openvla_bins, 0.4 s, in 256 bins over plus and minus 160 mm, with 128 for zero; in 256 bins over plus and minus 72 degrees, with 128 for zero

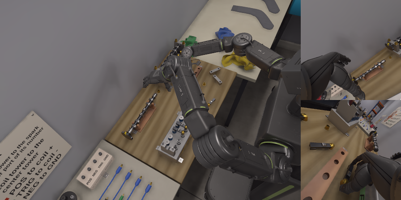R 191 -105 1361, 10 55 83, -55 73 -41, 40, tips 13 3 104, 13 74 105, 6 37 61, -8 34 54, -18 33 49. L 33 -59 919, 10 55 83, 88 33 -33, 81, tips 13 10 103, 18 -89 104, 3 -90 105, -11 -90 102, -24 -88 86. Base. Camera 1108, -10 -55 -83

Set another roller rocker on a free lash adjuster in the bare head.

126 122 112 128 131 132 76 128 133 128 128 123 128 128 128 126 128 128 126 128 128 126 128 128 128 128 128 128 255 128 128 128 128 128 128 128 128 128 128 128 128 128 128 128 128 128 128
